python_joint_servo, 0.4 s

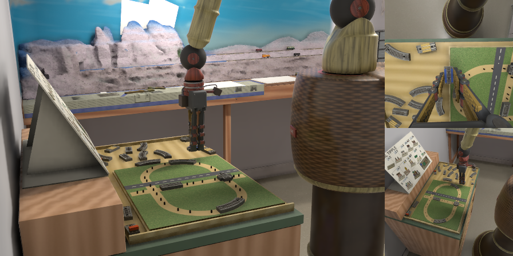R joints 3 24 44 94 -1 17 -22, 516 -30 70, 0 0 -100, -33 94 -1, 23. Torso joints 410. Base. Camera 595 1295 468, -5 -97 -25, -100 6 -3
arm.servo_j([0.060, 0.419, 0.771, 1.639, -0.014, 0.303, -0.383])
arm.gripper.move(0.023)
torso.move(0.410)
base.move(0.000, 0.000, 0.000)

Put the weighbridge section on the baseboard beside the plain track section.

arm.servo_j([-0.132, 0.438, 0.751, 1.609, 0.006, 0.337, -0.201])
arm.gripper.move(0.013)
